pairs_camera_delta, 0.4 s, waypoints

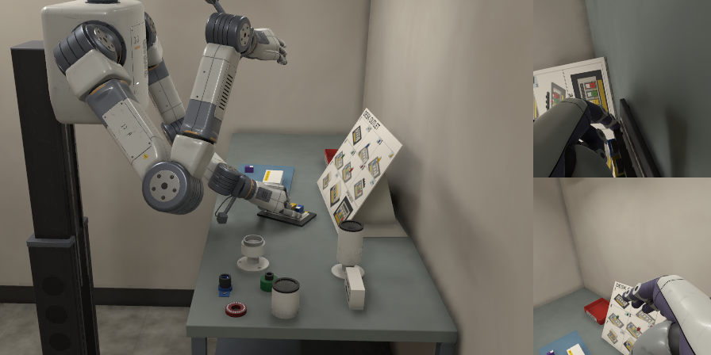R -33 -273 1351, -21 33 92, 85 -41 33, 96, tips 15 -12 123, 21 106 124, 4 106 125, -13 107 122, -28 104 102. L 48 99 1697, 40 31 86, -86 -19 47, 62, tips 16 6 124, 15 -97 125, 6 -44 65, -10 -42 58, -21 -41 53. Base. Camera 700, 2 -94 -34

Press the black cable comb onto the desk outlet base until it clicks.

R: position x=+0 y=+0 z=+0 | L: position x=+0 y=+0 z=+0 grip=+11 thumb thumb_x=+0 thumb_y=+9 thumb_z=-2 index index_x=+0 index_y=-11 index_z=-2 middle middle_x=+0 middle_y=+1 middle_z=+4 ring ring_x=+0 ring_y=+0 ring_z=+2 little little_x=+0 little_y=+2 little_z=+2 | base forward=+0 left=+0 turn_left=+0.0
